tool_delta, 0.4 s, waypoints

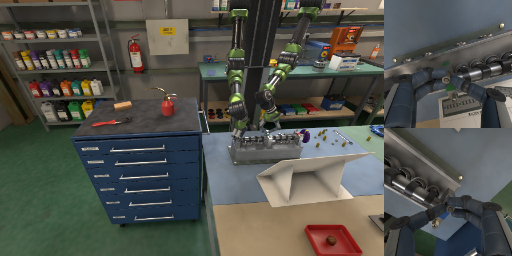R 264 648 851, -1 100 0, -71 -1 -71, 3, tips 0 -11 129, 12 8 130, -12 12 131. L 446 647 908, 0 100 1, 95 0 -32, 3, tips 0 11 130, 12 -10 132, -12 -8 132. Base. Camera 802, -1 56 83, 100 2 0

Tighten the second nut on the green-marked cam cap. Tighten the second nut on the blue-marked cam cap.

R502501499501499622497t500509494i500496498m500490495 L496500500499500616497t500489493i500508494m500507494 B500500500
